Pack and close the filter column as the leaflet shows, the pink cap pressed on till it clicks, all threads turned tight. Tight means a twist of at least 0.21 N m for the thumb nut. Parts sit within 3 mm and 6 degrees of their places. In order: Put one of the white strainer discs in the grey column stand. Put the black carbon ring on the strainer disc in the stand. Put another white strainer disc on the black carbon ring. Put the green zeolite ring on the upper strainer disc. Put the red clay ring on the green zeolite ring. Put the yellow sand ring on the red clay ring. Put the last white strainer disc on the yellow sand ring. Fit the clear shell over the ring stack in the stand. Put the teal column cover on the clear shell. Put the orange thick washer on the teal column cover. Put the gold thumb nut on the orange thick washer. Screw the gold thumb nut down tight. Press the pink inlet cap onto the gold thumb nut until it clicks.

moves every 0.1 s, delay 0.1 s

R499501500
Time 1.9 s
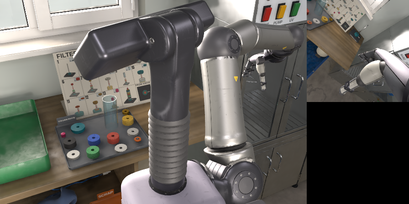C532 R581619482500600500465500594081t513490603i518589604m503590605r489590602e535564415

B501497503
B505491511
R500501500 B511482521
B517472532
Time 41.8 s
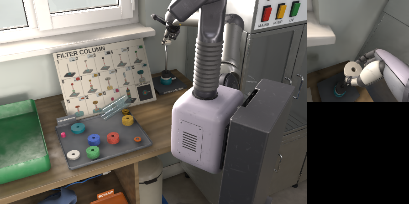C532 R516640621464590523554500584027t514512605i513566605m505537553r491536547e570593535

R500516499
R500523499
R500533499
R499545499
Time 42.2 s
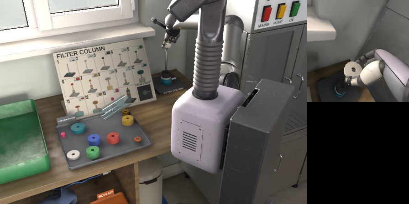C532 R516647621464590523554500584027t514512605i513566605m505537553r491536547e569595536

R499553499
R500558499
R500558499
R500552499
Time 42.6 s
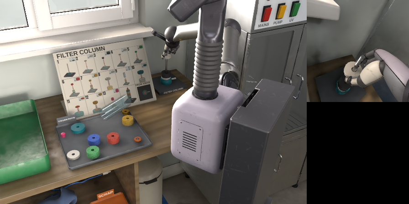C532 R516662621464591523554500584027t514512605i513566605m505537553r491536547e567600538

R500544499
R500532499
R500521499
R500511499
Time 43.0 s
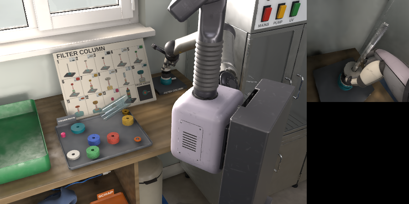C532 R516676621464590523554500584027t514512605i513566605m505537553r491536547e564604540

hold
hold
hold
R499501499t500507499i500493499
Rt499500500i500499500
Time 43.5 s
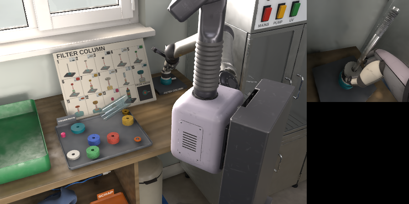C532 R516677621464590523554500584027t514512605i513567605m505537553r491536547e563604540

Rt500498500i500502500
Rt500497500i500503500
R500501499t500497500i500504500
Rt500493500i500507500m500500502r500499502
Ri500505500m500500505r500499504
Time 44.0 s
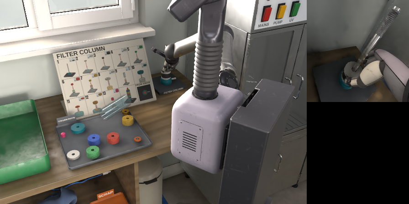C532 R516678621464590523554500584037t513506605i513574605m505537554r492535548e563604541

Rt499496500m500500505r500498506
Rm500500505r500499505
Rm500500504r500500504
R505497496m500499503r500500503
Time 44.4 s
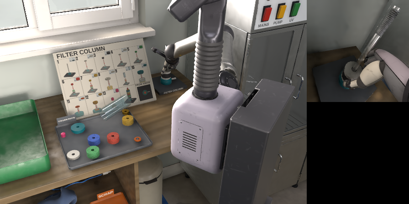C532 R516678621464590523554500584040t513504605i513575605m505537560r492534553e563604541

R513492490
R515486478m500500501
R509482464e533486487
R494480452e517473485
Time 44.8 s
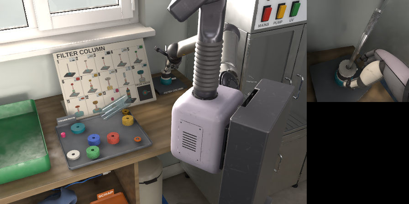C532 R519673614464590523554500584040t512504605i513575605m505537562r492534555e571602538

R478482444e500468487
R466486441e488471491
R459490441
R455493441
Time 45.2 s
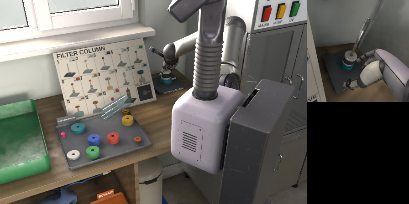C532 R508668596464590524554500584040t512504605i513575605m505537562r492534555e570593535

R454495441
R454497440
R455498439
R456499438
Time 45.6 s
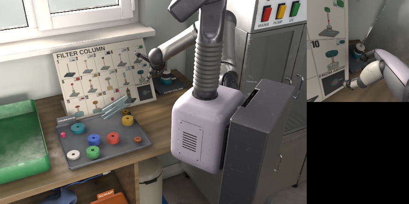C532 R493667577464590524554499584040t512504605i513575605m505537562r492534555e559588534

R458500437
R460501436
R462502435
R464502434
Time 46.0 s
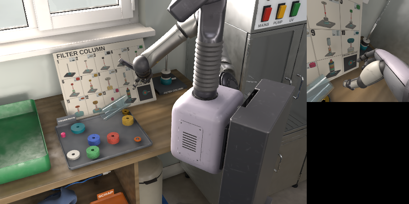C532 R479667557464590524554499584040t512504605i513575605m505537562r492534555e543583531

R466503433
R468504432
R470505431
R472507431
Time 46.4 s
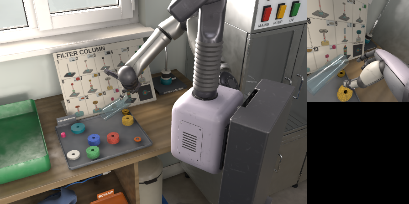C532 R469667538464590524554499584040t512504605i513575605m505537562r492534555e527581524

R475508430
R477510429
R479511429
R480513429
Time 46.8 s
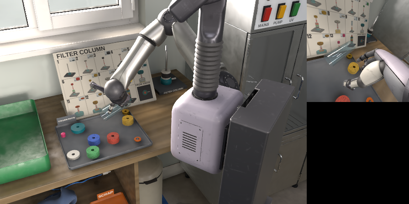C532 R461670516464590524554499584040t512504605i513575605m505537562r492534555e511583514

R481515429
R481519430
R481524433e462531463
R481527442e467534468
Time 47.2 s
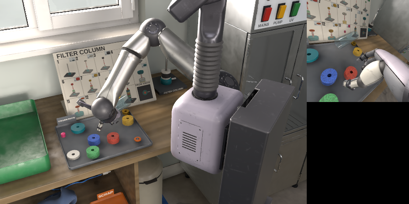C532 R453676491465590524554499584040t512504605i513575605m505537562r492534555e497589501

R482527456
R486522472
hold
R496506494
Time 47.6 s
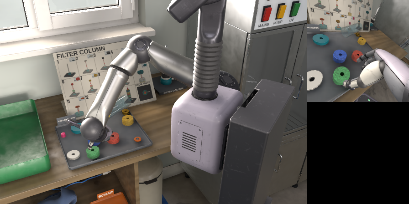C532 R448683482465591523554499584040t512504605i513575605m505537562r492534555e489598494

hold
hold
R500501500
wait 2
R501501501
R501501502
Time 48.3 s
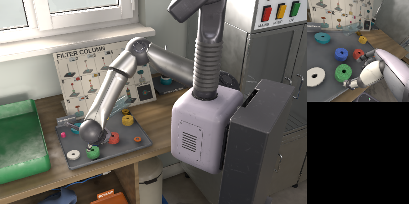C532 R448683482464591523554500584040t512504605i513575605m505537562r492534555e489599493

hold
R501501501
hold
hold
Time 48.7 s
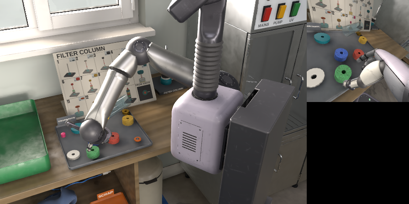C532 R448683482464591523554500584040t512504605i513575605m505537562r492534555e489598494

R496508502
R491516505
R488525506
R488529506
R491527504
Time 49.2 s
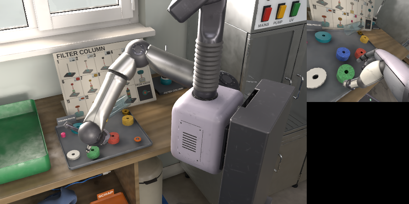C532 R445689484464591523554500584040t512504605i513575605m505537562r492534555e487603493

R495521503
R498513501
hold
hold
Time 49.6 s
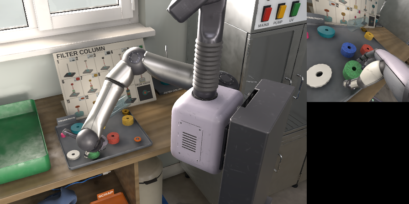C532 R444694485464591523554500584040t512504605i513575605m505537562r492534555e486607492

hold
R500501500
hold
Rt500507500i500492500
Rt501500500i500498500
R500500500t500505500i500494500m500500499r500500499
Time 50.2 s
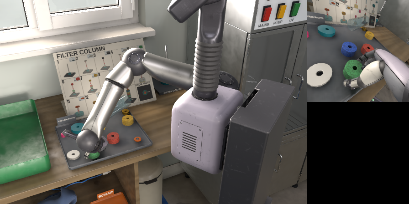C532 R443694485464591523554500584034t513507605i513570605m505537562r492534555e486607492

Rt500502500i500495500m500500501r500500501
Rt500508500i500495500m500500501r500500501
R500501500t500503500i500496500
Rt500499500i500499500
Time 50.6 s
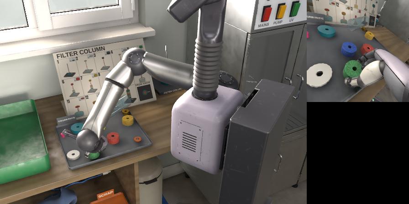C532 R443694485464591523554500584029t513510605i513567606m505537563r492534556e486607492

Rt500503499i500493499m500500499r500500499
Rt501510499i501488498m500500497r500500497
Rt501514498i502486497
R500496501m500500497
R501487503t501516498i501486498m500500497r500500498
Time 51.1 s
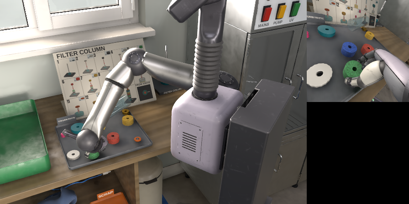C532 R443694485464591523554500584028t513510604i514564605m505537559r492534553e486607492

R504476512r500500498
R507466523m500500497r500500498
R512460536r500500498
R515458546500501500500
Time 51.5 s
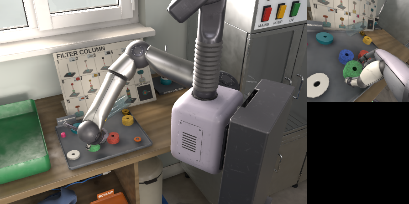C532 R445685491464590523554500584027t513511604i512564605m505537556r492534551e491599498

R518459551t501514498m500500498r500500498
R519461554500502500500
R521463556i502487498m500500498r500501498
R522465557500502499500t500513499m500501498
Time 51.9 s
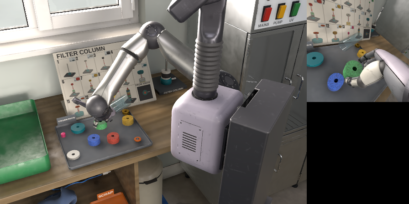C532 R453670511464590523555500583027t513511604i513564605m505537554r492534549e503588510

R523467558500502499500
R524469558r500501499
R525470559501502500500
R526471559501503500500
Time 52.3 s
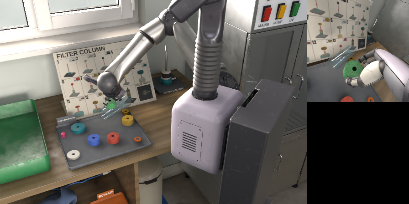C532 R460661527465591524556500583028t512510605i513564605m505538553r492535548e520581520

R527473559
R528475559500503500500
R529476559
R529477560500502500500t502512499i501488498r500501499
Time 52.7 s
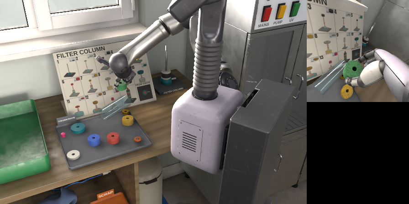C532 R471651549466591525559500581028t512510605i513564605m505538553r492536547e537580527

R530478560501502500500
R530480560501502500500
R532481560501502500500
R533482560501502500500t501513498
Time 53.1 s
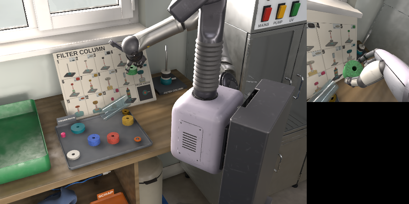C532 R482644568466591526560500580028t513510605i513564605m505538553r492537546e552582530

R533484560501502500500
R534485559500502500500
R534487559500502499500
R535488559500502500500
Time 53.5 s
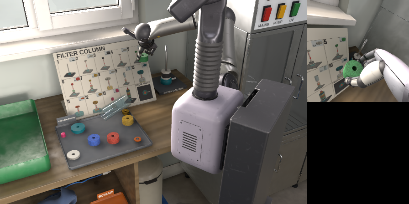C532 R492639585467591526562500579028t513511604i513564605m505538553r492537546e563586533

R536490560501502500500
R537492560501502500500
R538494559
R538497558
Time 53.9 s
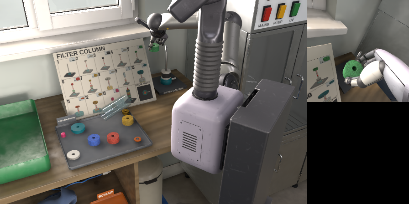C532 R504636605467591526563500577028t513511604i513564605m505538553r492537546e568591534

R534500552501501500500
R528503543
R519504529
R510503515
